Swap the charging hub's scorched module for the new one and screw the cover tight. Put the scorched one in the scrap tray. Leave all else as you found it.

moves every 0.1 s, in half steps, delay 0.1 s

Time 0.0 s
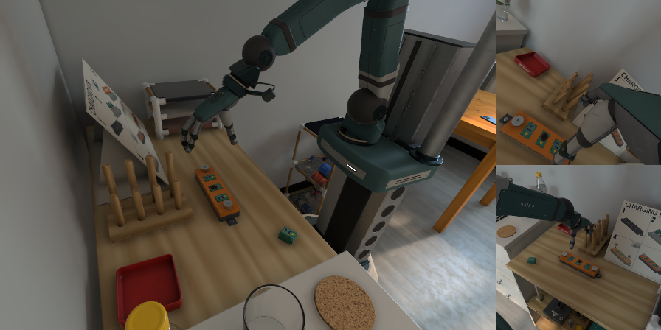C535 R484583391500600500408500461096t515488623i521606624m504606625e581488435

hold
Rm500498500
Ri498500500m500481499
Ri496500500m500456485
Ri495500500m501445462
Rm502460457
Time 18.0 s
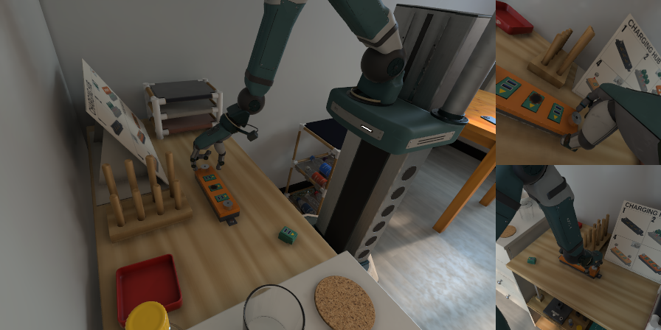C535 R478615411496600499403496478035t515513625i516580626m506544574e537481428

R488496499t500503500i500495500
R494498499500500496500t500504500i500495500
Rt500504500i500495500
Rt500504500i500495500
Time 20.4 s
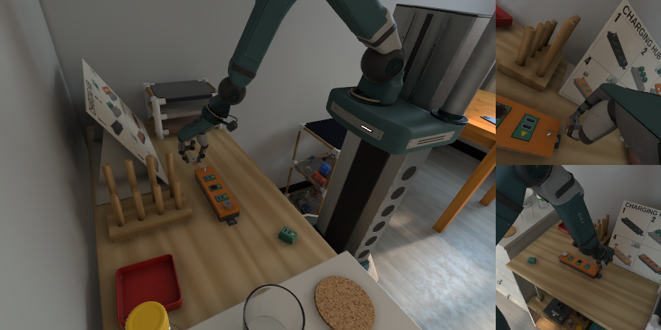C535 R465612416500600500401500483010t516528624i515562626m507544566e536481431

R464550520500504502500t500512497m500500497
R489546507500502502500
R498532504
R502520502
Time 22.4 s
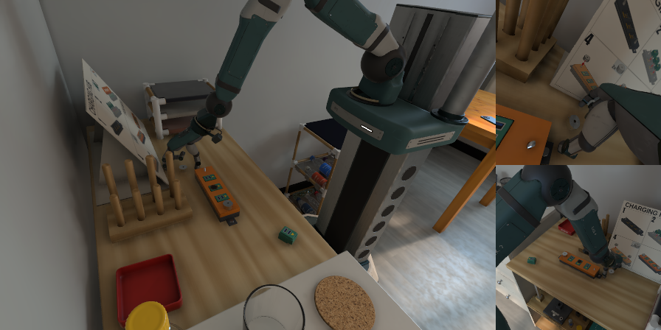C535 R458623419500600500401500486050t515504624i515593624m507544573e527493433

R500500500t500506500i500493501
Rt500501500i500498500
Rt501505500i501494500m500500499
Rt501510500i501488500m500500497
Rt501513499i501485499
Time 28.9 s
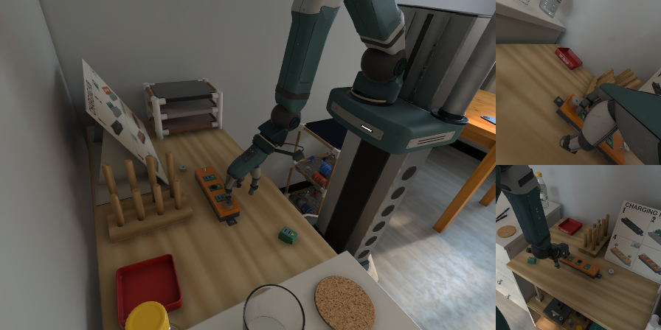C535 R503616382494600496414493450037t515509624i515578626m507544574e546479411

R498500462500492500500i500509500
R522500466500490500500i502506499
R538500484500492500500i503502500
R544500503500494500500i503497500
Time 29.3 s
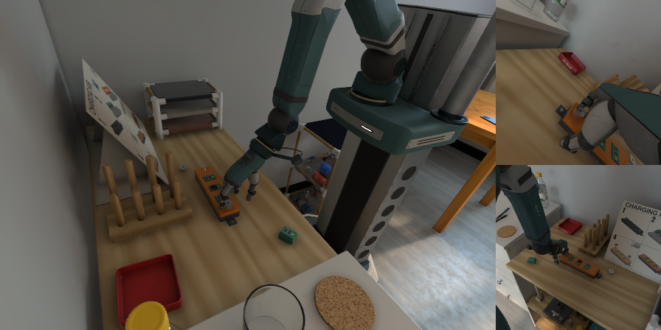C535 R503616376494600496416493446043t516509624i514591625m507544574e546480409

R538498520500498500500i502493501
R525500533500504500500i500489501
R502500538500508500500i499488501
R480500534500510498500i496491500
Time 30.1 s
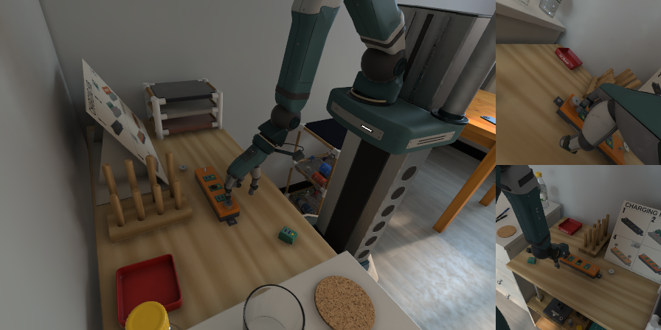C535 R503616382494600496414493450037t515509624i515578625m507544574e546479411

R500500462500492500500i501507500
R521500468500490500500i502505500
R538500484500492500500
R544500503500494500500i502497500
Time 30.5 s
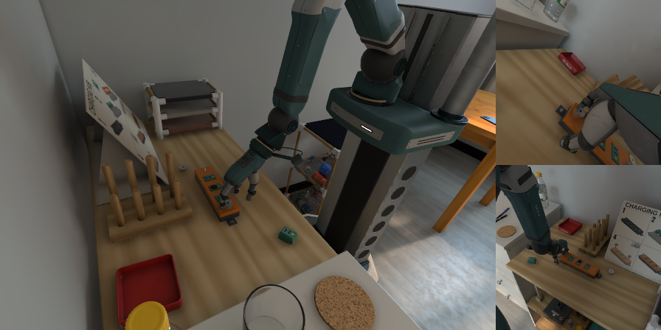C535 R503616376494600496416493446043t515509624i514591625m507544574e546480409

R536500522500498500500i501493500
R524500535500504500500i500490500
R502500538500508498500i499489500
R480500534500510498500i496492500
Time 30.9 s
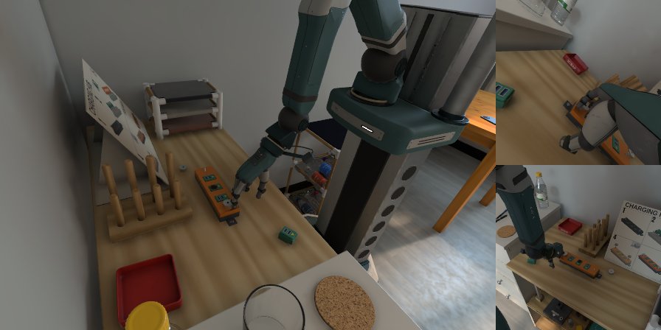C535 R509616379494600496417493445041t516509624i518586625m507544574e548479409

R464500516500508500500i498498500
R462500498i498502500
R468500481500500500500
R477500467500496500500i500507500
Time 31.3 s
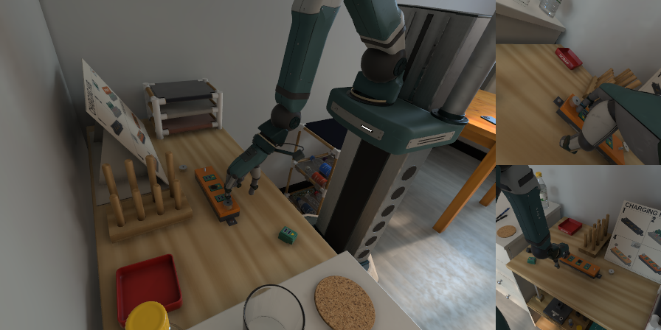C535 R503615382494600496414493449037t515509624i515578625m507544574e546479411

R489500471i501508501
Ri501507501
hold
hold
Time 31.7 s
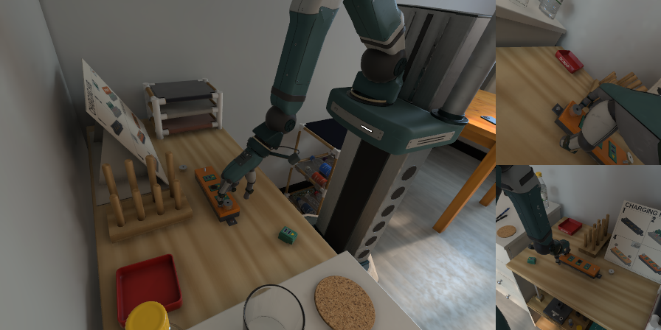C535 R501616378494600496415493448042t515509624i515588626m507544574e545480410

Ri501498500
Ri501497500
R507500495500498500500
R518500486500494500500i500497499
R530500485500492500500i500496499
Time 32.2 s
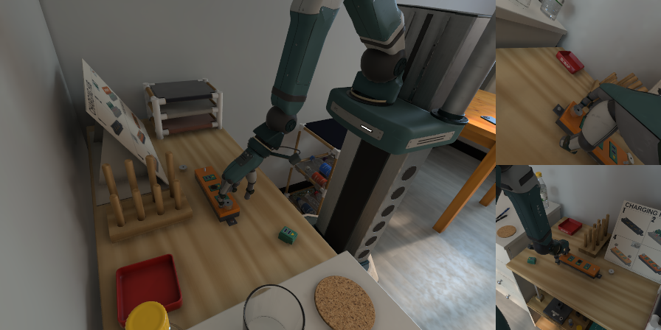C535 R501616377494600496416493447042t516509624i515588626m507544574e546480409

R538500498i500494500
R539500514i501492500
R531500531500502500500i500490501
R512500539500506500500i499489500
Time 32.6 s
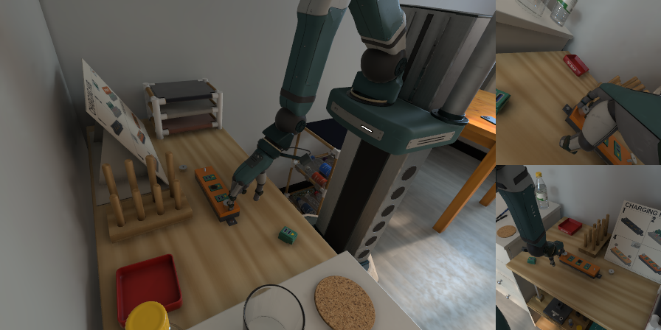C535 R508615377494600496417493444042t516509624i517587625m507544574e548479408

R488500537500510500500i498494500
R471500523500510498500i499501500
R461500504i500504500
R463500488i500504500
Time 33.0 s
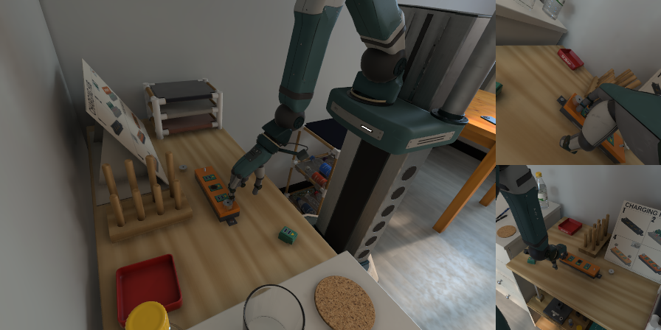C535 R506615382494600496414493449038t515509624i515581625m507544574e546478411

R471498473500496502500i500506500
R488500463500494502500i501509500
R510500463500490500500i501508500
R529500475500492500500
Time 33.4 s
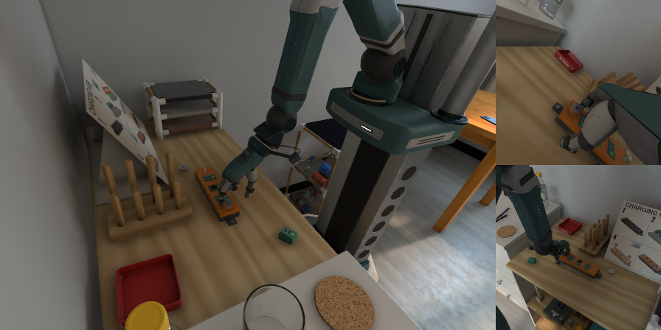C535 R501615378494600496415493448041t515509624i514586625m507544574e546480410

R541498494500494500500i502499501
R541500512i502495501
R533500528500502500500i501491501
R514500538500506500500i499487501
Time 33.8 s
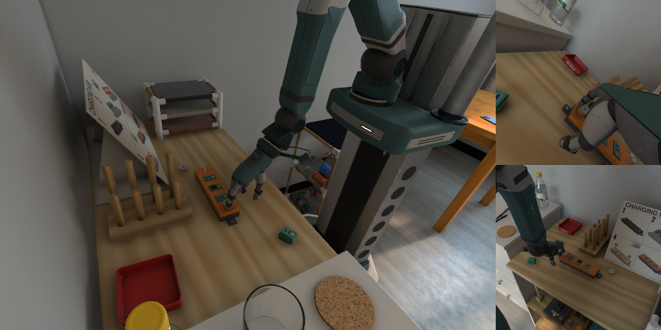C535 R508615377494600496417493444045t516509624i518594625m507544574e548479408

R490500539500510500500i497487500
R471502525500510498500i498494500
R461502504i499500500
R465500488i499503500
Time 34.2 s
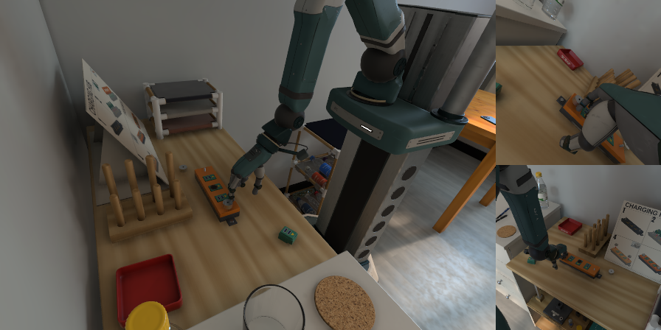C535 R505615382494600496414493449038t515509624i516581626m507544574e546478411

R473498473500496502500
R490500465500492500500i500505500
R514500465500490500500i501503500
R531500477500492500500i501500500
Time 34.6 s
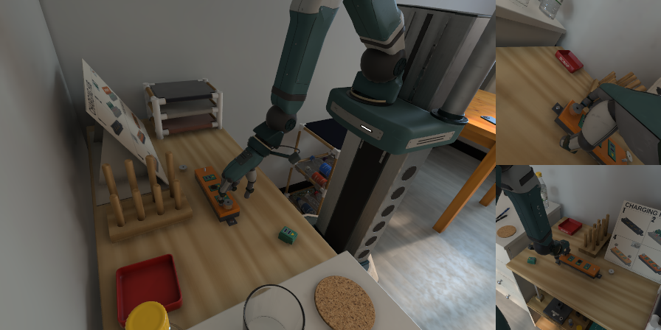C535 R501615377494600496415493447041t515509624i514587625m507544574e546480410

R541500496500494500500i501497500
R539500514i500494500
R529500531500502500500i499493500
R510500537500506500500i499494500
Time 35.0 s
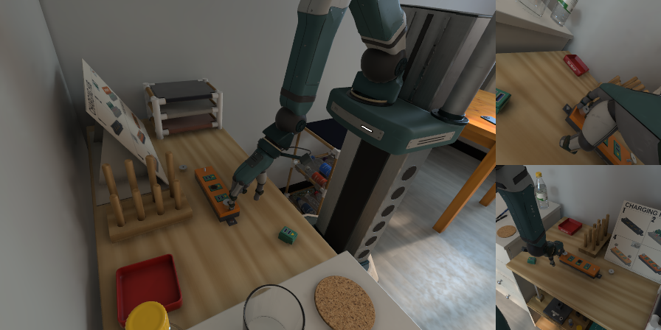C535 R508615377494600496417493444041t516509624i517586625m507544574e548479408

R488500535500510500500i498497500
R473500523500510500500i499500500
R463500506i500502500
R459500484
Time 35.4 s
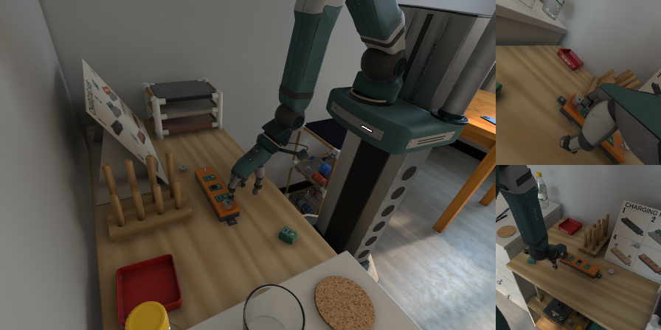C535 R505615383494600496414493449039t515509624i515582625m507544574e546478411

R460500458500496500500
R471500451500494500500
R485500468
R495498489500498500500
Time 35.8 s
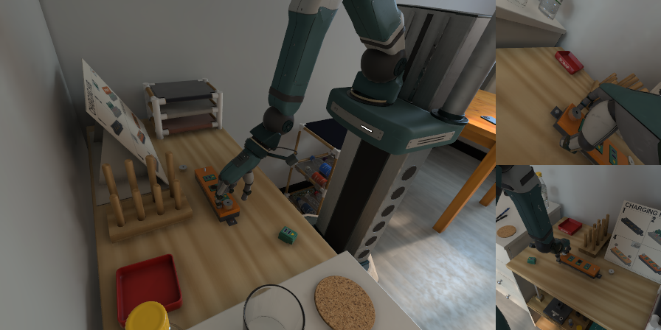C535 R499615375494600496415493447040t515509624i515584625m507544574e545480409

hold
hold
R496500496502500498500t500505500i500495500
R490498495505500494500
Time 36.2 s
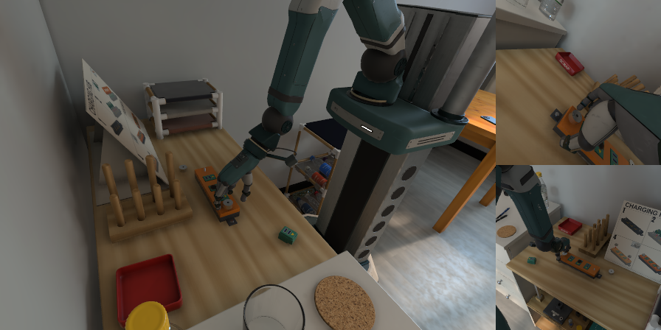C535 R498615375494600496416493447040t515509624i515584625m507544574e545480409

R488496495505500492500t500505500i500495500
R488496495505500492500t500504500i500495500
R492496495503500494500i500495500
Rt500503500i500495500
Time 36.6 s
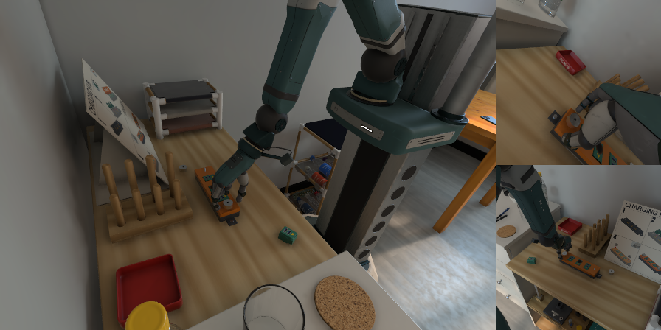C535 R496615373499600500416499446030t515515624i515577625m507544574e546480409

Rt500504500i500495500
Rt500504500i500495500
Rt500504500i500495500
Rt500504500i500495500
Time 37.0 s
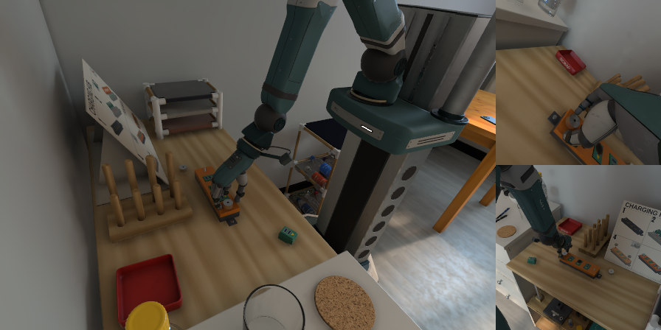C535 R496615373500600500415500447023t515519624i515571625m507544574e546480409

Rt500504500i500495500
Rt500504500i500495500
Rt500504500i500495500
Rt500504500i500495500
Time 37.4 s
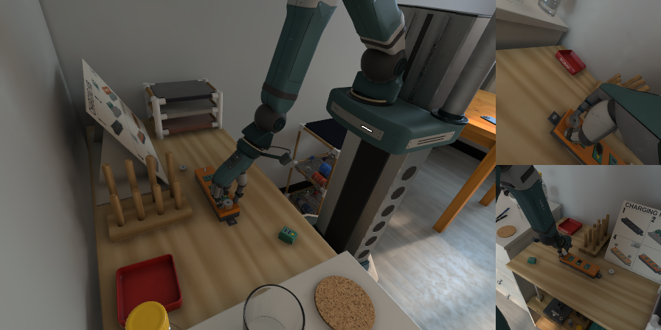C535 R496615373500600500415500447016t516524624i516565626m507544574e546480409

Rt500504500i499500500
Rt500504500
Rt499505500
Rt500502500i501494499
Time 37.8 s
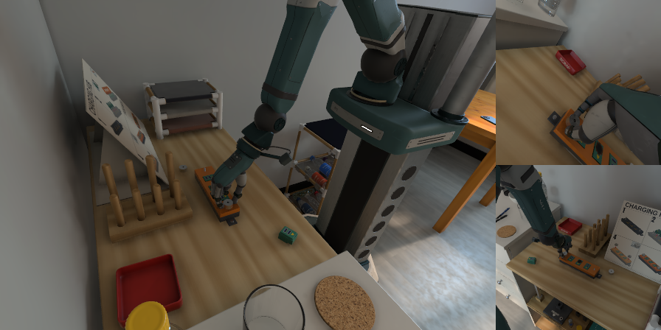C535 R496615373500600500415500447012t516528624i515565626m507544574e546480409

Rt500506498i502488497m500499498
R500496500t501510497i503484496m500500497
R500490500t501512496m500500497
R500480502t501513497i502486496m500500497
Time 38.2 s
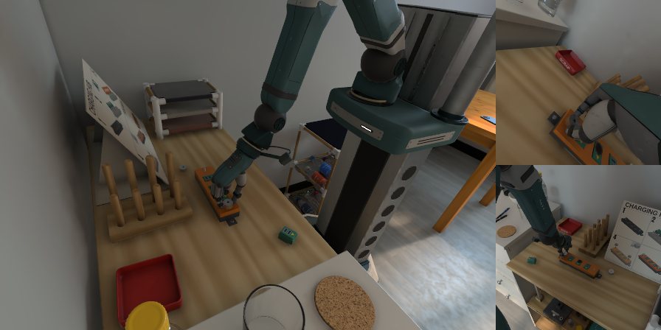C535 R496614373500600500415500447009t515529624i516562626m507544572e546480409

R514480503m500500497
R541488508500496500500m500500497
R569500513500494500500t501513496m500500497
R591512518500492500500
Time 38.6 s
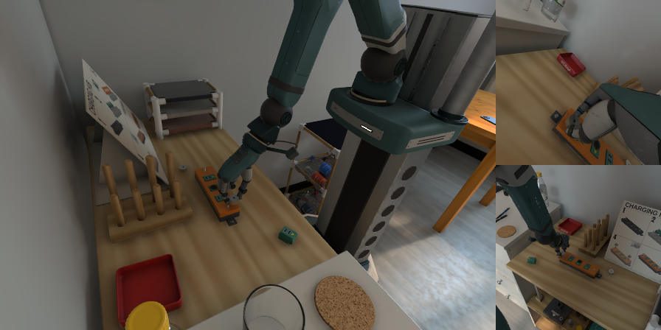C535 R501611375500600500416500445009t515529624i516562626m507544568e549477410

R585526515500492500500m500500497
R553546510
R520552502500498498500m500500497
R504542498
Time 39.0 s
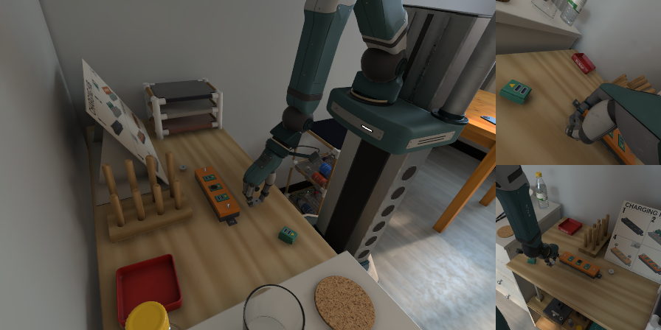C535 R515618378499600500419499442009t516529624i516562626m507544565e550477407

R502526500
R502516500
R500510500
hold
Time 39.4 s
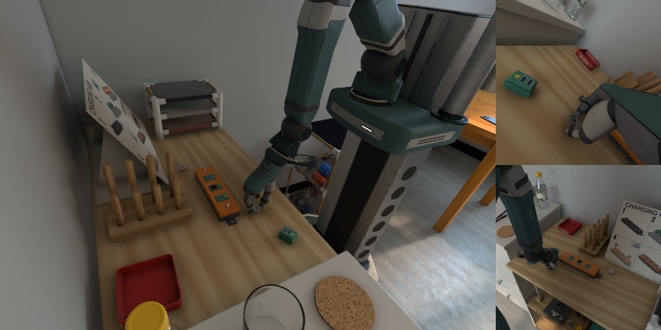C535 R515623377500600500419500442009t516529624i516562626m507544563e546483404

hold
Rt501507498i501493498m500501500
Rt500501500i500499500m500501500
Rt500498500i500502500m500499500
Rt500497500i500504500m500499500
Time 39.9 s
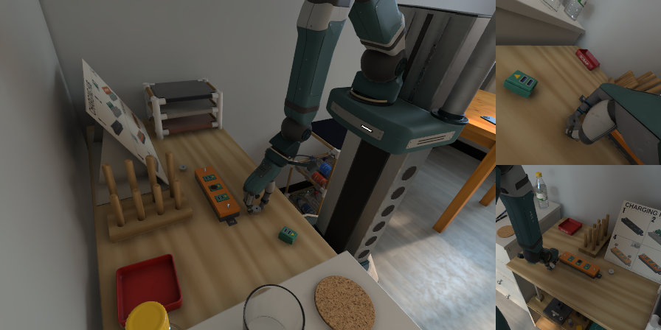C535 R515623377500600499419499442011t516527624i516562626m507545563e546483404

Rt500492500i500512500m500500502
R498502500t500478499i500526499m500500505
Rt500466498i501538497m499500506
Rt500473498i501535496m499500506
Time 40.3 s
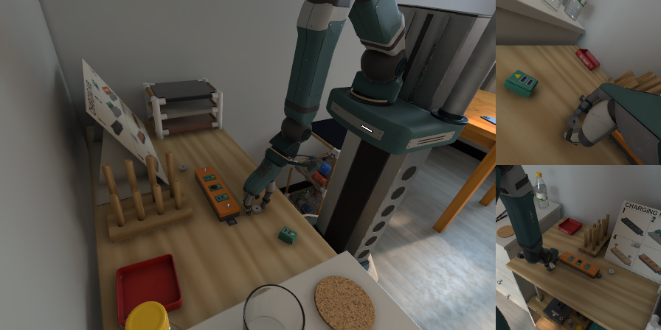C535 R515623377500600500419500442026t516517624i516573625m507544565e546483404

Rt499493500i500516498m500500506
Rt499505501i499496502
R500498500i499489503m500500503
R500494500
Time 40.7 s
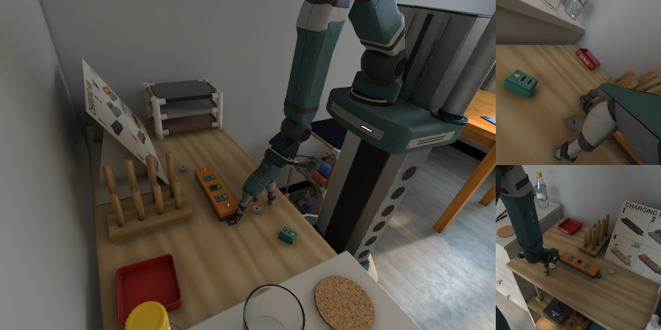C535 R515623377500600500419500442061t515497624i516602623m507544573e546483404

R500486500
R500478500
R500466502i500499500
R498452504
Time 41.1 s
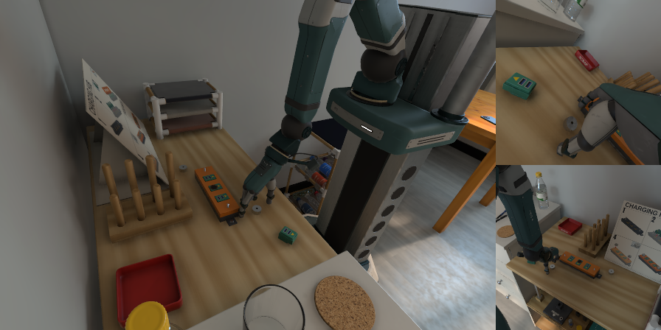C535 R515621377500600500419500442054t515500624i515594625m506544574e547481405

R479448512502502500500
R449458527504508502500
R421474540504512502500
R406488548506514503500
